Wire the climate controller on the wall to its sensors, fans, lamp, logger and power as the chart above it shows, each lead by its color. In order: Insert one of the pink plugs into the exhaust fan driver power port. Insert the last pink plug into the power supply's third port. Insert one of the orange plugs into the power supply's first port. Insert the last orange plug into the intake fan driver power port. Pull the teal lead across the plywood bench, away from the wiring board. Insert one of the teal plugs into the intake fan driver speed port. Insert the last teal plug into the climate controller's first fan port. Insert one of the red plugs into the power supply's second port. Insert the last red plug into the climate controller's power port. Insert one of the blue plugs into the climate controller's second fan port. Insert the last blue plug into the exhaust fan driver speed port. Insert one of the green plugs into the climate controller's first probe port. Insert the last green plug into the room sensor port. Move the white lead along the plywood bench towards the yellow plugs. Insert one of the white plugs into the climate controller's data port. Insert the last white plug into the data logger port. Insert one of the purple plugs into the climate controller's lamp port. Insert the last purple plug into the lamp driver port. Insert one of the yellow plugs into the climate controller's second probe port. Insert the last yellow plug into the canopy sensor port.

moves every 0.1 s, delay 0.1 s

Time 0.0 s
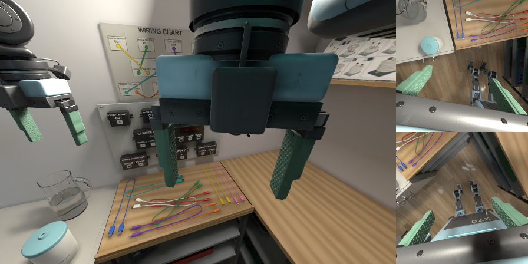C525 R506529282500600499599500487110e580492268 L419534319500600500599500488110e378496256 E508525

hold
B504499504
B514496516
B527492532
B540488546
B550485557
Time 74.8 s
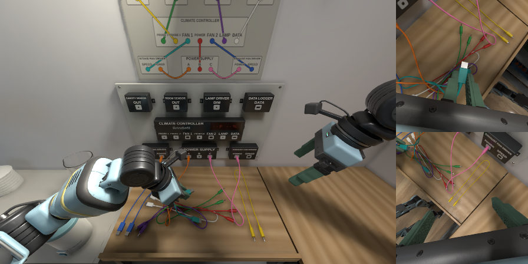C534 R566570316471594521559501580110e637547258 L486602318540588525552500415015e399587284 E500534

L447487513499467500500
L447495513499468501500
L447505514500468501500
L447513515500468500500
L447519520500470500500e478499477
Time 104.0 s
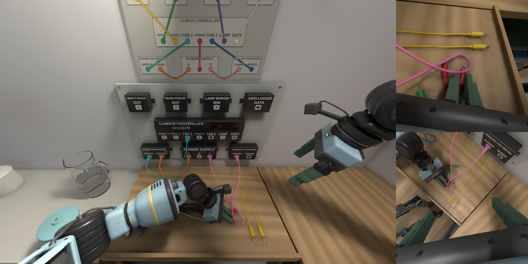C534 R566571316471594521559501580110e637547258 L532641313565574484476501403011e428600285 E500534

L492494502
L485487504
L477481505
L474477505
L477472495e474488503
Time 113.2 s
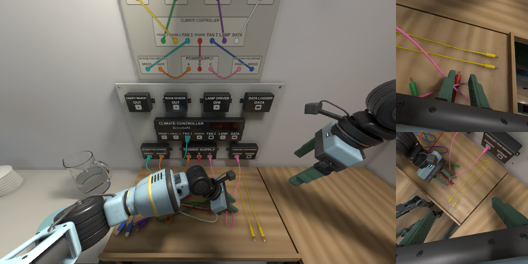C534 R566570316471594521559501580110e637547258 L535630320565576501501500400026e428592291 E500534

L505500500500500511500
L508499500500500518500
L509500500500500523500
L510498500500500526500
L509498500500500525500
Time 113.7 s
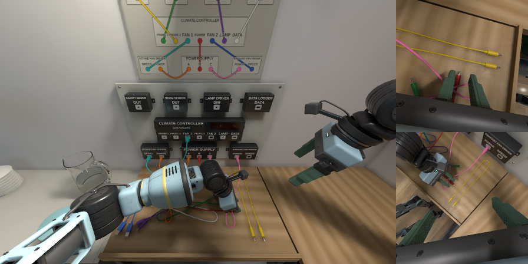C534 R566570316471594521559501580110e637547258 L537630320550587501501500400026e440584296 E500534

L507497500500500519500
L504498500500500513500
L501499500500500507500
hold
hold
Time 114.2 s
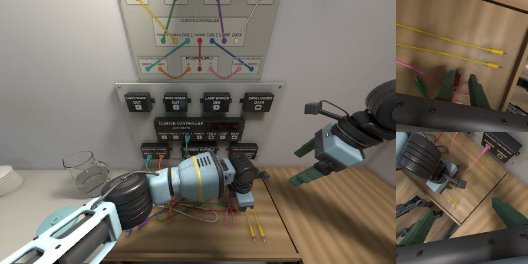C534 R566570316471594521559501580110e637547258 L541629321516599500501500400026e458574297 E500534

hold
L495503501500499494492e484503503
L490506502500498489500
L488512503500498485500
L492517502500498483500
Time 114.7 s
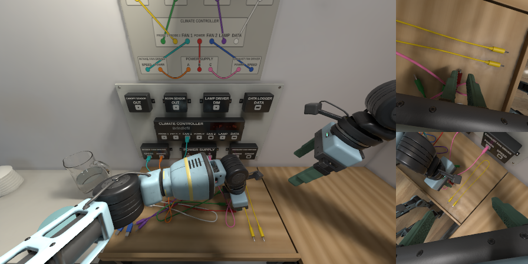C534 R566571316471594521559501580110e637547258 L538631321526597501503500400018e452576298 E500534

L499519502501499489500
L506518501
L507516500
L503515500499500500512
L500509503
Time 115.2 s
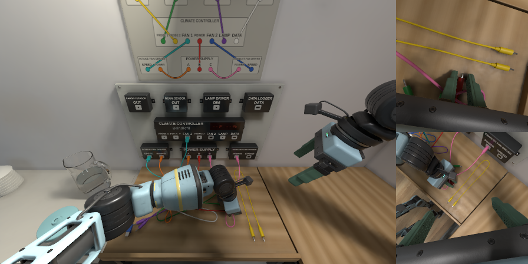C534 R566571316471594521559501580110e637547258 L539641322538592502504500400019e445585295 E500534

L499503505
L500499504
L500499501501500500492
L500500497
L497501495
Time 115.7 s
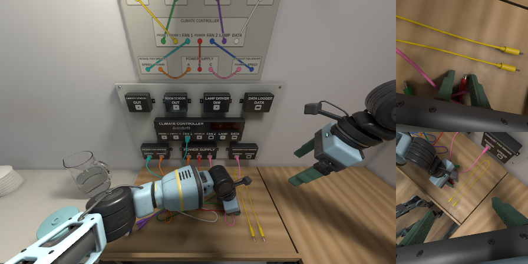C534 R566571316471594521559501580110e637547258 L539642323539592502504501400023e445586294 E500534

L493500496
L489500498
L490502499
L493504500
L496504500
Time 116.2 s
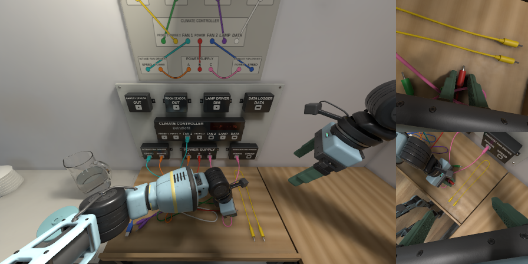C534 R566571316471594521559501580110e637547258 L535642322539592502504501400022e441587294 E500534

hold
hold
L497502500500500499500
L497500500500500496500
L495500500500500496500
L494500500500500497500
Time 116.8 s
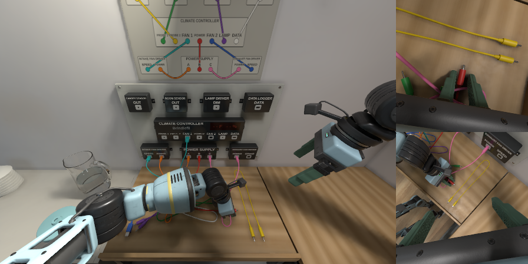C534 R566571316471594521559501580110e637547258 L534642321543590502504501400022e438588294 E500534

hold
hold
hold
L500501500500500500490
L500501500500500500490
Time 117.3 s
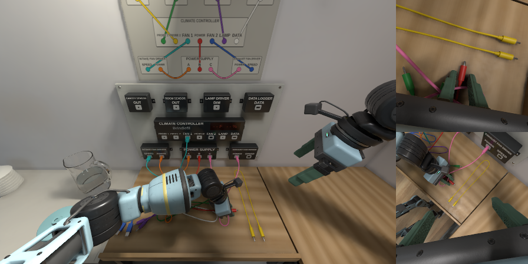C534 R566571316471594521559501580110e637547258 L533642321545589502504500400023e436589293 E500534

L500501501500500500490
L500501502500500500494
L500500502500500500494
L500500500500500500494
L501496500
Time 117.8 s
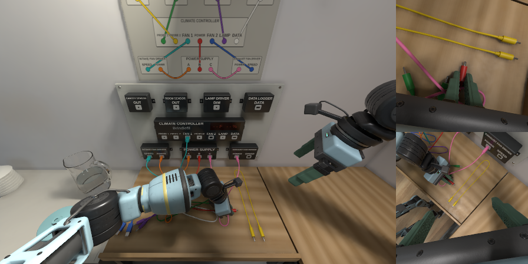C534 R566571316471594521559501580110e637547258 L533642322545589502504500400011e436589293 E500534

L501488500
L500481500
L499481500
L500486500e498491505
L501493500
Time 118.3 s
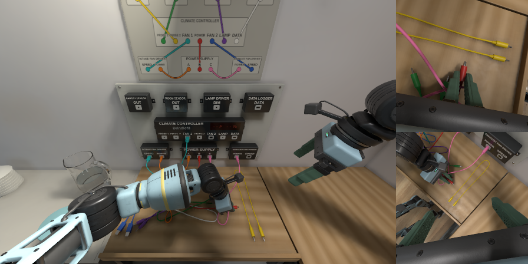C534 R566571316471594521559501580110e637547258 L533635322545589502504500400011e435586295 E500534

hold
hold
hold
L500501489
L499500478
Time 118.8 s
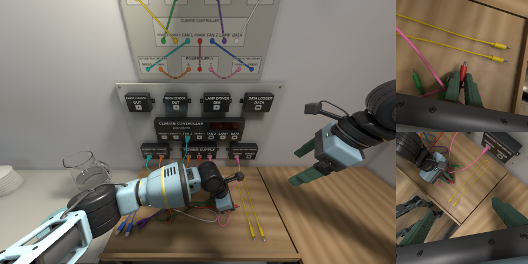C534 R566570316471594521559501580110e637547258 L533634321545589502504500400011e435585296 E500534

L497496466
L493490459
L488480460500497500500
L483472469499493499500
L482469485499484499500
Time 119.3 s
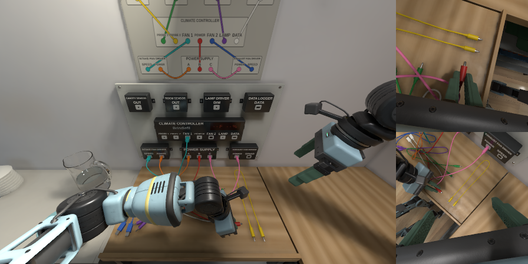C534 R566570316471594521559501580110e637547258 L529627303545589504507501400011e429587294 E500534

L483470500499475499500
L485472510500471499500
L486474514500470499500e499493504
L486475515501469499500e503492504
L486476515501469499500e506493504
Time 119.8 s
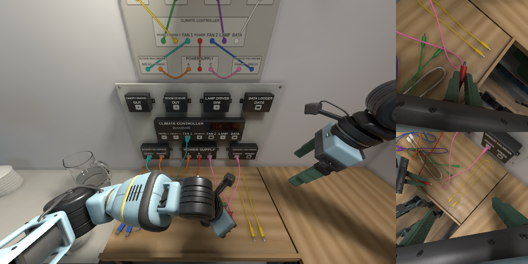C534 R566570316471594521559501580110e637547258 L521612304541588525552500415011e424584295 E500534

L485476514501469499500
L485477514500469499500
L485476514501470499500e512484509
L484476514501470500500e509467514
L484475518501470500500e505455516
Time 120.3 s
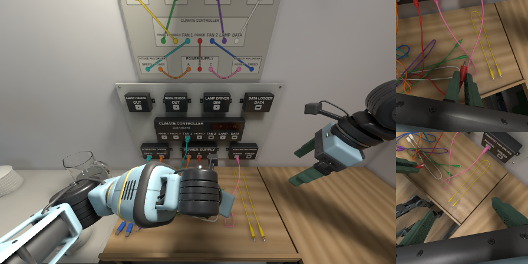C534 R566570316471594521559501580110e637547258 L512599312522586545590500457011e428580297 E500534

L484475525501471500500e502449514
L486478532500477500500e498450510
L488481538500484500500e495459506
L491486542500491499500e495476503
L494489543e496488501
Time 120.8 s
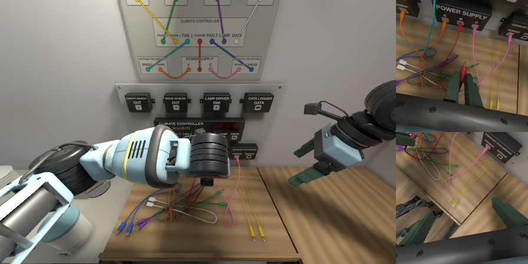C534 R566571316471594521559501580110e637547258 L505588328501586552600500497011e428556304 E500534

L496490543501499500500
L496491541
L497494533
L498495524
L499498512
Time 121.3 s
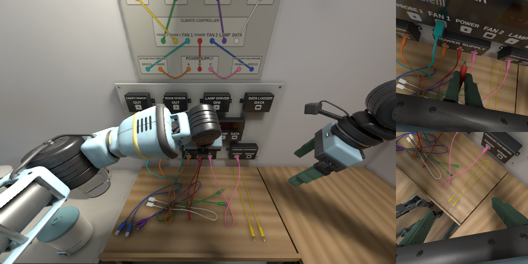C534 R566570316471594521559501580110e637547258 L503583349500586552600500499011e428551304 E500534

hold
L500500500
hold
L500500502
L498501509498500500500
